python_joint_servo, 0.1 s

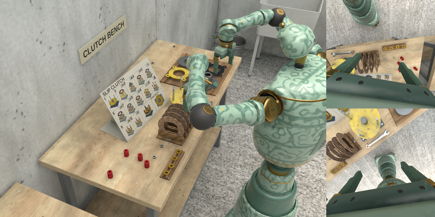R joints 123 8 -98 87 -95 107 -137, 411 24 341, 0 0 -100, 0 -100 0, 110. L joints 155 73 -129 127 155 -119 90, 323 336 323, 0 0 -100, 0 100 0, 110. Torso joints 405. Base. Camera -448 1268 1273, 56 -54 -63, -69 -72 -1
right.servo_j([2.148, 0.131, -1.710, 1.524, -1.658, 1.860, -2.383])
right.gripper.move(0.110)
left.servo_j([2.699, 1.273, -2.252, 2.219, 2.697, -2.078, 1.574])
left.gripper.move(0.110)
torso.move(0.405)
base.move(0.000, 0.000, 0.000)

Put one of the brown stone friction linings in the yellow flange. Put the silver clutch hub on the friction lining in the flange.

right.servo_j([2.147, 0.135, -1.710, 1.528, -1.658, 1.858, -2.383])
left.servo_j([2.699, 1.268, -2.251, 2.218, 2.698, -2.075, 1.576])
base.move(0.003, -0.020, 0.050)
